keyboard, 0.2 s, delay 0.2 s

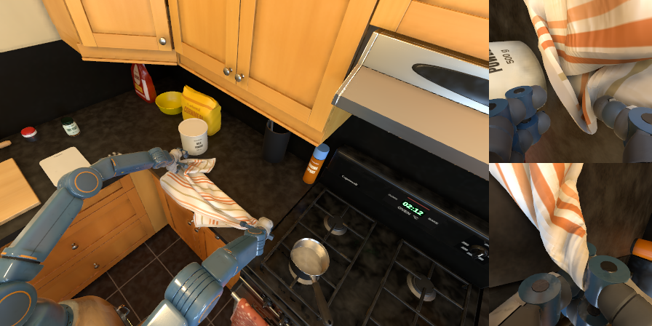R 161 912 469, 32 71 63, 33 -71 63, 0, tips 0 4 110, 23 -1 115, -20 -4 113. L -258 916 820, 25 74 62, -28 67 -69, 42, tips 0 33 115, 15 -31 117, -15 -32 117. Camera 1870, 6 74 67, 100 -8 0

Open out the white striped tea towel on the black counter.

L> d1 w2 z3
